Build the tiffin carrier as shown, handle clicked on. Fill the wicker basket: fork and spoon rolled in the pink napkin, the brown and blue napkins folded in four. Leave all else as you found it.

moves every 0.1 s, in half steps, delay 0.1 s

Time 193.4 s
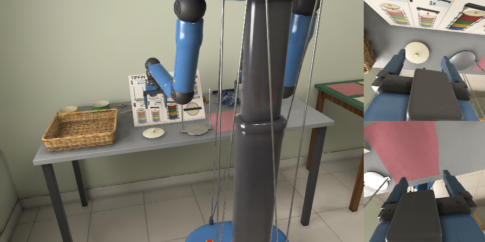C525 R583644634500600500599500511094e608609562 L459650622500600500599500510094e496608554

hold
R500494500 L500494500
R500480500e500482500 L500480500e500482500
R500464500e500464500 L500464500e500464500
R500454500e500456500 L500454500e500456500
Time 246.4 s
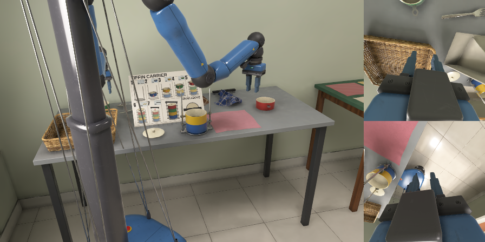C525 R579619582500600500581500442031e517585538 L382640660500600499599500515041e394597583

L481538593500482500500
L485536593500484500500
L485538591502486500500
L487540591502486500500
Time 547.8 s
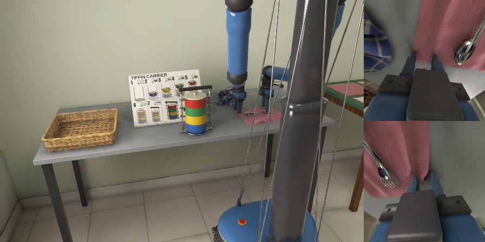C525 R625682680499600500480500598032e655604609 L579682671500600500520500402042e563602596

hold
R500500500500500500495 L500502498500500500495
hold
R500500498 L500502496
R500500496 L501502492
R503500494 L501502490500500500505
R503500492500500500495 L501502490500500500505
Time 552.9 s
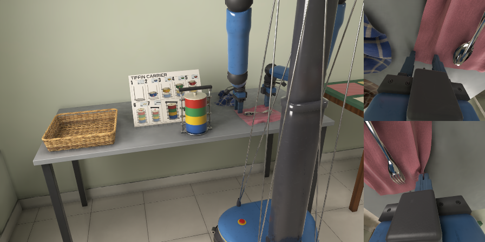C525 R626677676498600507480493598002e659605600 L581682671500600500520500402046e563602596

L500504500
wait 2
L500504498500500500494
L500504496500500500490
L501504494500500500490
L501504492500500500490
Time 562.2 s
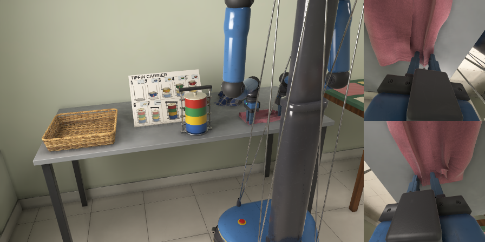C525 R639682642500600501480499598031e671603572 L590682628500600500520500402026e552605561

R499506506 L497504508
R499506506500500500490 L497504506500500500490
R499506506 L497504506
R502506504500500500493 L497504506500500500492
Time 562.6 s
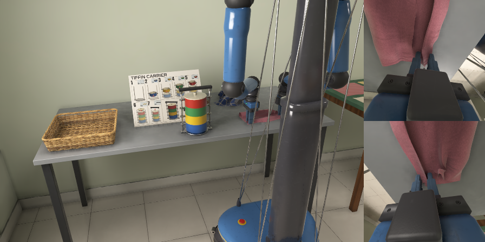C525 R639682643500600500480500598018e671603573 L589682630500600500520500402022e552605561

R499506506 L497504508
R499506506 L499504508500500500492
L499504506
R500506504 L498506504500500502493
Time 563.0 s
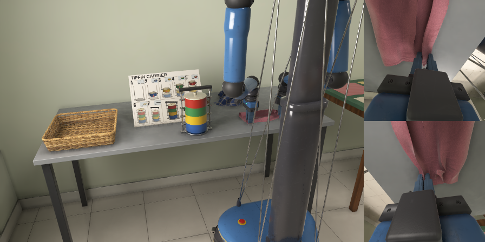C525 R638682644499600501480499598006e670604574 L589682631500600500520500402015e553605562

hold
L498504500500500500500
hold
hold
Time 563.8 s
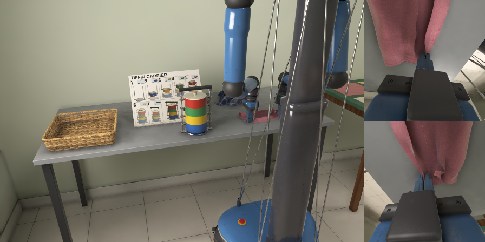C525 R638682645500600501480499598006e670604574 L589682632500600501520501402002e553605562

R500498500 L498496500
R500490500498500500500 L496488500498500500500
R500480500496500500495 L498478502496500500500
R500472502492500499500 L500468504492500499500
R499464510484500497500 L497458512484500497500
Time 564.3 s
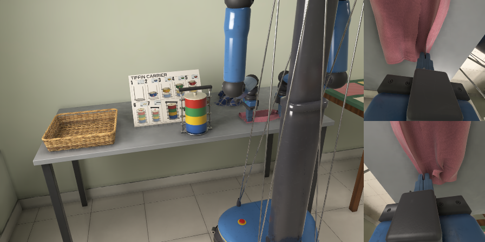C525 R638681645500600500480500598005e670604574 L589680632500600500520500402002e553606562

R496458522480500494500 L494452524480500496500
R493460534478500494500 L493454538478500496500
R492466541476500496500 L492462547476500496500
R492474547476500496500 L489472555476500496500
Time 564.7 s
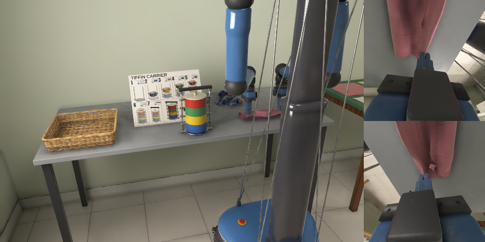C525 R638672648502599488480512597002e666605584 L588671635502599488520488403002e557606570

R489486551476500494500 L489484557476500496500
R490498549476500494500 L489498555478500496500
R490508545478500496500 L490508549478500496500
R493516538478500496500 L490520541478500496500
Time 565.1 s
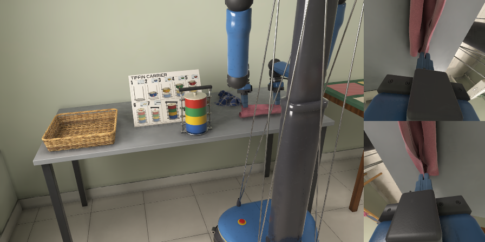C525 R636668660506595468481532593002e658605603 L585666649506595469519468407002e562603590

R493522530478500496500 L493526534478500496500
R494524522480500496500 L496530524480500496500
R497524516482500496500 L497528516482500496500
R499522508486500497500 L499524506486500497500
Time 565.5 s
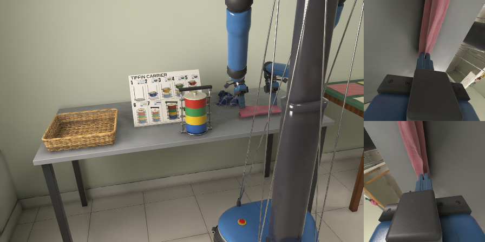C525 R634673667509588453483548586002e653601621 L584671656509588453518452414002e564597608

R500518502492500497500 L500520500492500497500
R500510500496500500500 L500512496496500500500
hold
hold
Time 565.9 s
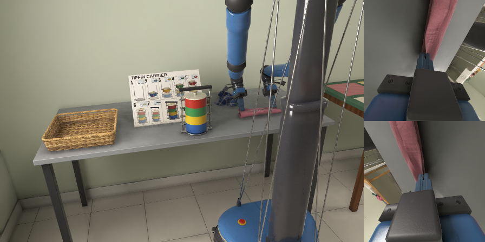C525 R634677668511584447483554582002e650597629 L584676657511584447517446418002e565592617

hold
hold
hold
R500500502 L498504504
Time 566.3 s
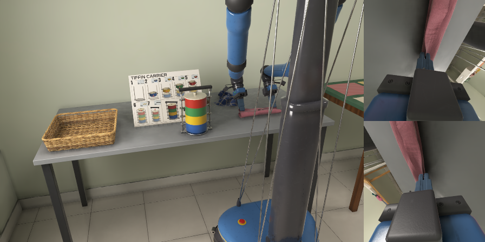C525 R634677668510584447483554582002e650597629 L584676657510584447517446418002e565592617

R500502502 L497506508
R500504504 L497508508
R497506506500500500514 L499508506500500500514
R498506504 L500504504
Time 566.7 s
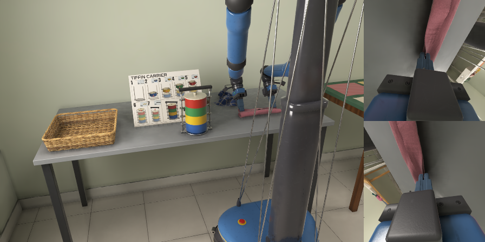C525 R634677668510584446483554582002e650597630 L583677658510584447517446418002e565590620

R500502502
hold
hold
hold
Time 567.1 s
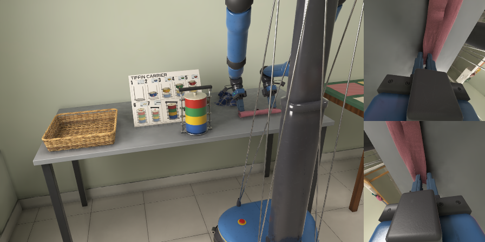C525 R634678669510584447483554582016e650596631 L583678659511584447517446418016e565589621

hold
hold
L500500500
R497500506504500500500 L499500506504500500500
R497500514508500501500 L497500514508500501500
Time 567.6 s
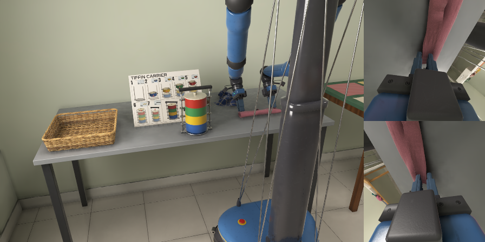C525 R634678669510584447483554582016e650596631 L583678659510584447517446418016e565589621

R496500518514500503500 L496500520514500503500
R496498522518500504500 L496500522518500504500
R496496524520500504500 L496496524520500504500
R494490526522500504514 L494490524522500504514
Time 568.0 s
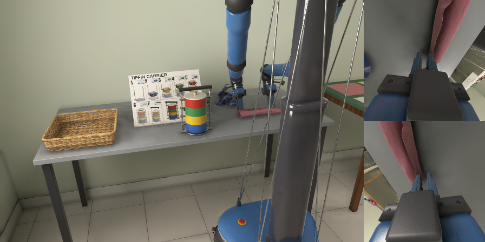C525 R633678673509589455482546587016e650597628 L582678663509589455518454413016e565592618

R496478522522500504500 L496476522522500506500
R497466512522500504540 L499466514522500506540
R493466493522500504540 L506468499522500504540
R490472477520500504540 L514474481520500504539
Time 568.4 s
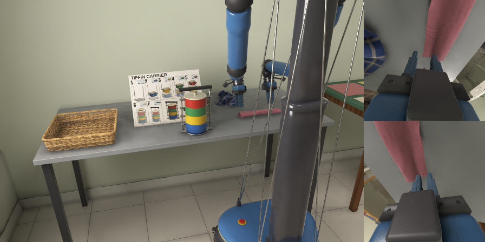C525 R632672678506596472481529594023e653601621 L582672668505596472519472406043e564596609

R489478469520500504540 L520476476518500504500
R487480469520500506531 L520478476518500504500
R485484465518500506500 L523484472520500504500
R486488459518500504500 L525490468520500504500
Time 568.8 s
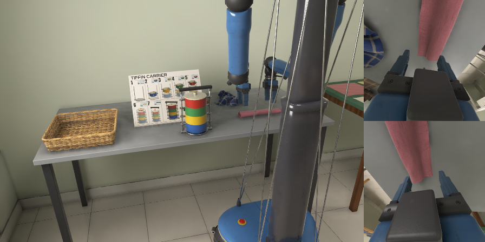C525 R629667671502599487480513597075e657604607 L586667662502599486520486403075e563602596

R486494455518500504500 L527494462518500504500
R486498455518500504500 L528498460516500503500
R490500471 L516500475510500503500
L505500492504500500500
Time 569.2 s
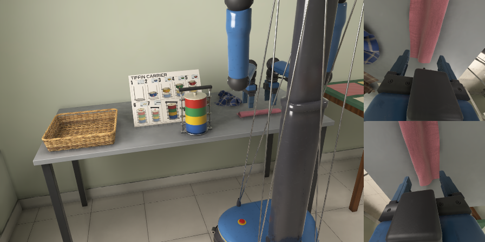C525 R626666663500600499480501598075e662606592 L591666655500600499520499402075e562605582

R500502502
hold
hold
hold
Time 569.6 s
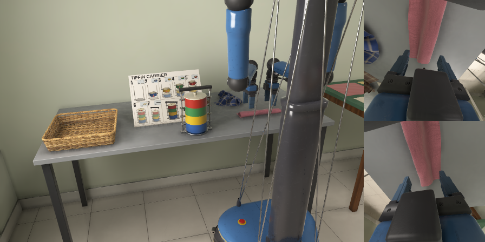C525 R626666661500600500480500598075e663606591 L592666655500600500520500402075e561605580

R500498496
hold
hold
hold
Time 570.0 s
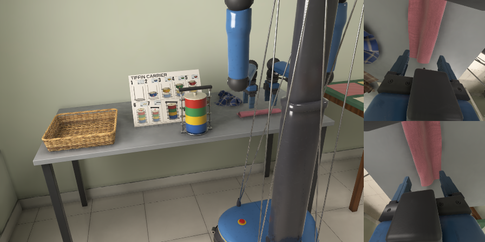C525 R626666661500600500480500598075e663606591 L592666654500600500520500402075e561605581

R500508500500500500485 L502508498500500500485
R498516498 L504518496
R495528493 L505528494
R495536493 L505534494
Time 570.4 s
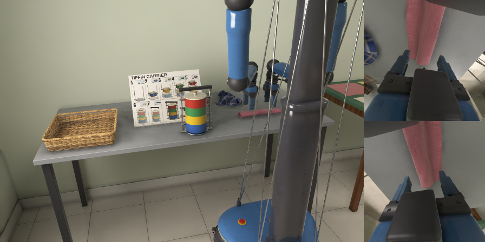C525 R626668661500600500480500598075e663606591 L592668654500600500520500402075e561605580

R496534496 L505534494
R496528498 L502530496
R498524498 L502524498
R500520500 L500520500
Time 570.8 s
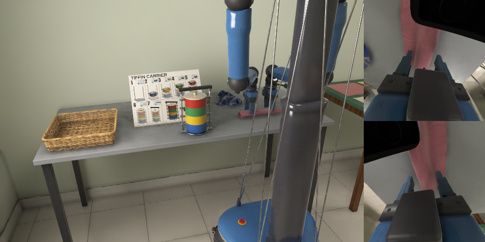C525 R624676660500600500480500598060e663606591 L593676653499600500520500402060e561605580

R500520500 L500518500
R500518500 L500518500
R500514500 L500514500
R500508500 L500508500
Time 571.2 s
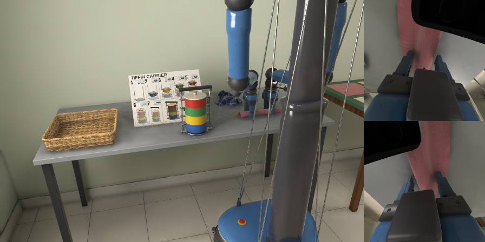C525 R624680660500600500480500598060e663606591 L593680653500600500520500402060e562605581

L500504500
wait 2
R500500500500500500497 L500500500500500500497
R500500500500500500496
hold
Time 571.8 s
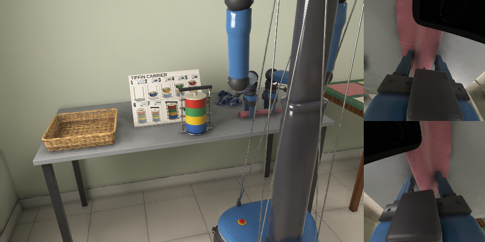C525 R625681660500600500480500598060e662606592 L593681653500600500520500402060e562605581

L500498500500500500496
hold
R500500500500500500497 L500500498500500500497
hold
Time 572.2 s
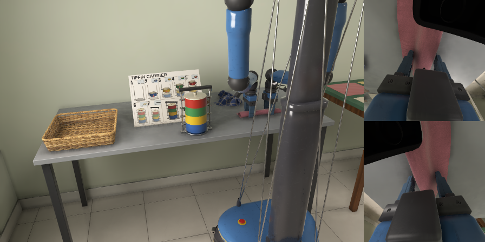C525 R624681660500600500480500598053e662606592 L593681653500600500520500402053e562605582

R500498500500500500497 L500500500500500500497
hold
R500500500500500500497 L500500500500500500497
hold
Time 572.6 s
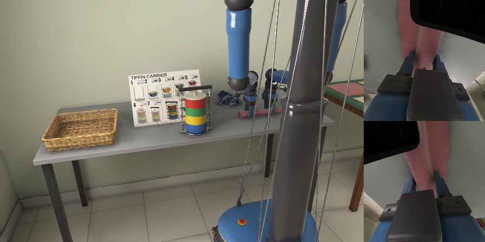C525 R624681660500600500480500598047e662606592 L593681653500600500520500402047e562605581

R500500500500500500497 L500498500500500500497
hold
R500500500500500500497 L500500500500500500497
hold
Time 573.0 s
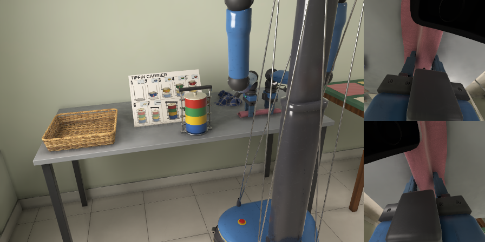C525 R625681660500600500480500598041e662606592 L593681653500600500520500402042e562605581

R500498500500500500497
L500500500500500500497
R500500498500500500497
L500500498500500500496
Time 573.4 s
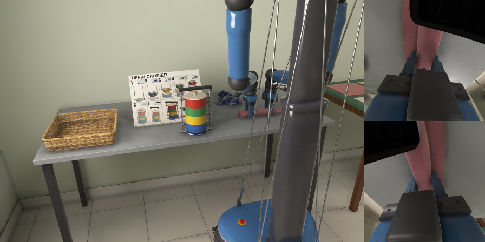C525 R624681660500600500480500598035e662606592 L593681653500600500520500402041e562605582

R500500500500500500497 L500500498500500500508
hold
R500500500500500500497 L500500500
hold
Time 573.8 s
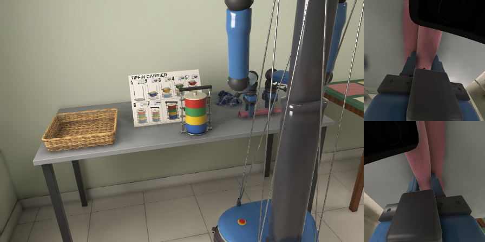C525 R625681660500600500480500598029e662606592 L593681653500600500520500402041e562605581

R500500500500500500497
hold
hold
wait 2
R500494500 L500494500
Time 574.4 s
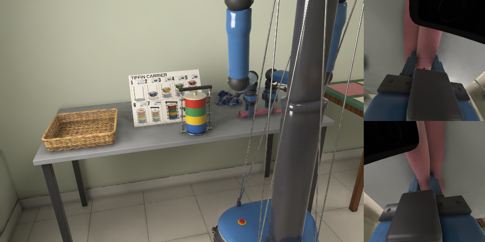C525 R625681660500600500480500598028e662606592 L593681653500600500520500402041e562605581

R500486500 L500486500
R500478498 L500478498
R500470496 L500470498
R501462494 L501464494
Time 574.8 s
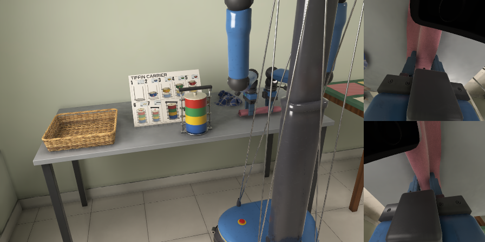C525 R625678660500600500480500598028e663606591 L593678653500600500520500402041e562605581

R501460494 L503460492
R503464490 L503462490
R503468488 L503468490
R501482492 L501482492
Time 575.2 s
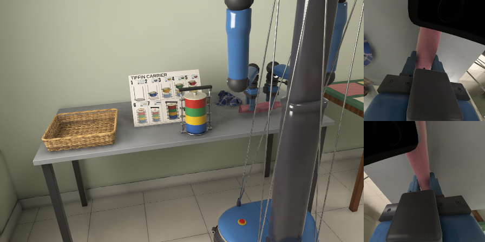C525 R625670658500600500480500598028e664606589 L593669651500600500520501402042e561605579

R500494498
hold
hold
hold
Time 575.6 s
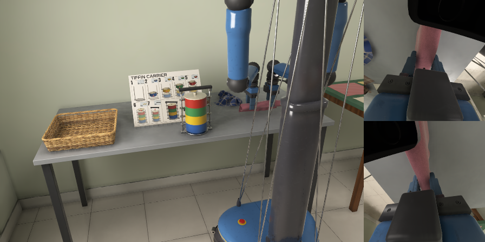C525 R625668657500600500480500598028e664606588 L593668650500600500520500402042e560605578

hold
hold
hold
hold
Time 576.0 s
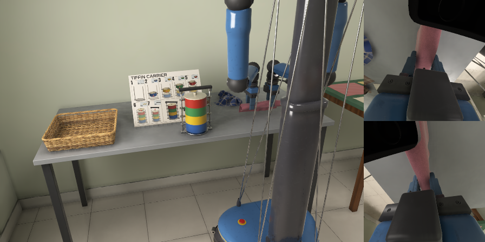C525 R625668657500600500480500598028e664606588 L593668651500600500520500402042e560605578

hold
hold
R500498498 L500498498
R499492490 L499492492
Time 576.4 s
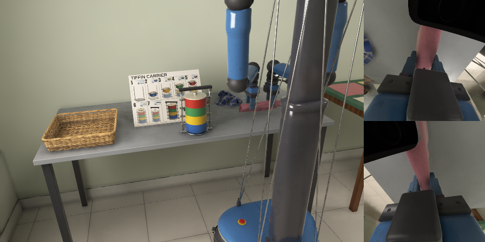C525 R625668658500600500480500598028e664606588 L593668651500600500520500402042e560605578

R496486480 L496486482
R493476467 L493476467
R492468459 L492468457
R490464453 L490466453
